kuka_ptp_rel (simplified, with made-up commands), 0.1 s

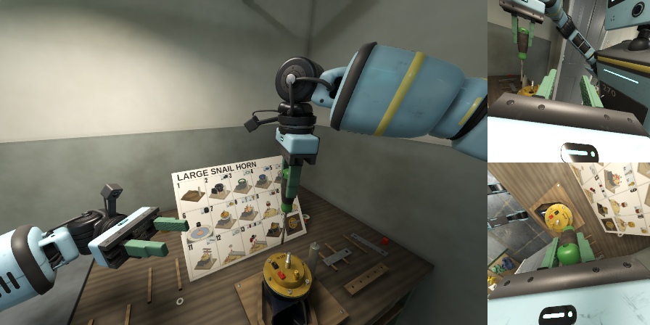R joints 150 17 -98 70 -63 101 -39, 554 -97 289, 1 1 -100, 100 5 1, 32. L joints 99 55 -72 101 1 64 -92, 455 124 247, -30 -93 20, -95 30 0, 46. Torso joints 376. Base. Camera 219 0 469, 94 0 -34, 0 -100 0

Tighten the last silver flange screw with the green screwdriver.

R: PTP_REL {A1 -0.32, A2 1.41, A3 1.13, A4 0.84, A5 -0.65, A6 0.91, A7 -10.19}
R: GRIP(0.0)
L: PTP_REL {A1 0.13, A2 0.01, A3 0.04, A4 0.03, A5 0.01, A6 -0.04, A7 0.10}
SET_torso({t1 -0.8})
